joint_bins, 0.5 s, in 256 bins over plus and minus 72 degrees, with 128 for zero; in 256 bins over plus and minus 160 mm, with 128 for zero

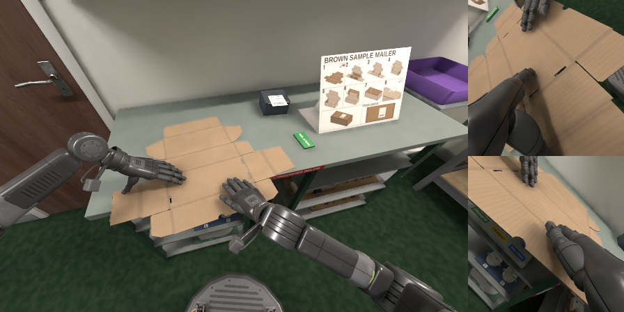R joints 25 27 -58 131 7 -77 37, 345 -2 812, 15 9 -98, 83 54 17, 30, tips 56 104 74, 27 144 97, 2 154 102, -18 145 97, -39 120 88. L joints 32 65 -33 108 89 -74 -44, 395 302 841, -4 12 -99, -31 94 13, 96, tips 17 31 114, 26 -143 97, 8 -156 98, -18 -146 96, -38 -123 85. Torso joints 271. Base. Head 3 45. Camera 99 6 1358, 66 4 -75, 6 -100 0

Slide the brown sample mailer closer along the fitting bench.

128 126 128 128 126 125 129 41 128 128 128 128 128 128 130 128 128 128 128 128 128 128 128 129 127 128 127 129 127 126 255 128 128 128 128 128 128 123 132 131 128 129 129 128 128 128 128 128 128 128 128 128
